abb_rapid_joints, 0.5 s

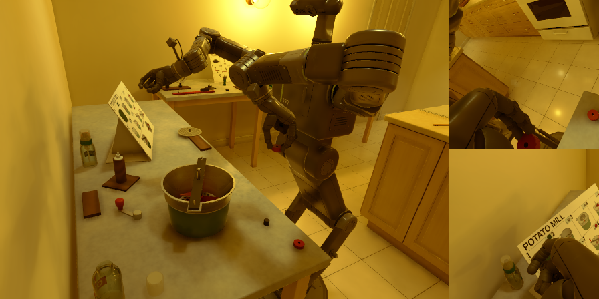R joints 120 57 -117 123 -137 86 -17, 526 -296 333, 74 20 -64, 25 -97 0, 27, tips 16 17 106, 16 76 107, 6 44 74, -10 40 66, -22 39 60. L joints 117 35 -108 119 -45 103 48, 259 172 273, 0 0 -100, 86 -52 0, 20, tips 15 -28 124, 23 -62 125, 6 -64 125, -10 -42 56, -22 -42 51. Torso joints 377. Base. Camera 722 721 584, -43 -80 -43, -89 45 5
T_ROB_R: MoveAbsJ [119.8,56.8,-117.4,123.0,-137.1,85.7,-17.4], vmax, fine, tool0;
T_ROB_R: g_MoveTo 27.5;
T_ROB_R: Set_thumb [15.9,17.5,106.4];
T_ROB_R: Set_index [16.3,76.2,107.4];
T_ROB_R: Set_middle [6.1,43.7,74.1];
T_ROB_R: Set_ring [-10.0,40.3,66.3];
T_ROB_R: Set_little [-21.5,38.8,59.8];
T_ROB_L: MoveAbsJ [116.5,34.6,-108.3,119.1,-44.8,102.7,48.0], vmax, fine, tool0;
T_ROB_L: g_MoveTo 20.0;
T_ROB_L: Set_thumb [15.3,-27.8,124.0];
T_ROB_L: Set_index [23.1,-61.7,125.0];
T_ROB_L: Set_middle [5.6,-63.9,124.7];
T_ROB_L: Set_ring [-9.9,-42.5,55.9];
T_ROB_L: Set_little [-21.7,-41.7,51.0];
Set_torso [376.9];
Set_base [0.0,0.0,0.0];

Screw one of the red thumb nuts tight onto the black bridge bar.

T_ROB_R: MoveAbsJ [119.7,56.8,-117.5,123.0,-137.2,85.6,-17.3], vmax, fine, tool0;
T_ROB_R: g_MoveTo 27.6;
T_ROB_R: Set_thumb [15.9,17.2,106.2];
T_ROB_R: Set_index [16.8,76.9,107.3];
T_ROB_R: Set_middle [6.1,43.9,74.3];
T_ROB_R: Set_little [-21.3,38.7,59.8];
T_ROB_L: MoveAbsJ [120.7,27.6,-108.9,100.1,-29.5,96.1,68.4], vmax, fine, tool0;
T_ROB_L: g_MoveTo 5.2;
T_ROB_L: Set_thumb [16.6,-47.7,118.0];
T_ROB_L: Set_index [21.8,-53.0,122.2];
T_ROB_L: Set_middle [5.4,-53.4,120.2];
T_ROB_L: Set_ring [-10.1,-42.7,55.7];
T_ROB_L: Set_little [-21.2,-41.0,51.1];
Set_torso [377.8];
Set_base [0.0,0.1,0.0];
